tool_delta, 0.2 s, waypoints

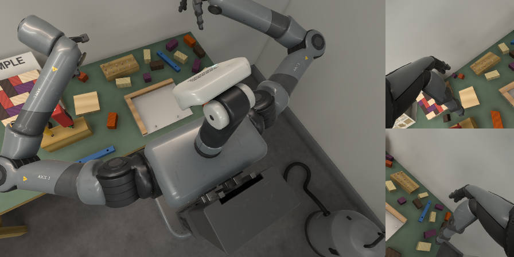R 51 535 713, 1 100 2, -61 -1 80, 96, tips 17 -13 122, 29 106 123, 6 107 125, -13 40 67. L -364 574 491, 0 100 0, 49 0 -87, 96, tips 17 13 122, 29 -106 123, 6 -107 125, -13 -41 67. Base. Camera 905, 9 91 40, 99 -10 0

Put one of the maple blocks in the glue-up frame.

R501532535497500487500t500500500r500500500 L500500500500500500500t500500500r500500500 B500500500
